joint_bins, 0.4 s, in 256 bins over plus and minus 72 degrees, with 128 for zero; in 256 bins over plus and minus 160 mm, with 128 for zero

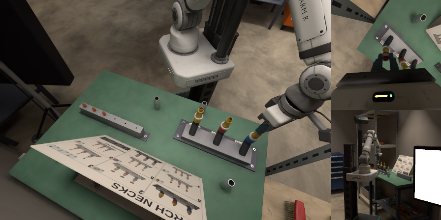R joints -94 32 94 0 54 0, 23 561 177, 0 -1 -100, 100 7 0, 19. Torso joints 515. Base. Camera 384 658 609, -18 -51 -84, -95 32 1

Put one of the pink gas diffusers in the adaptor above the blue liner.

128 129 129 128 127 128 0 128 128 128 128
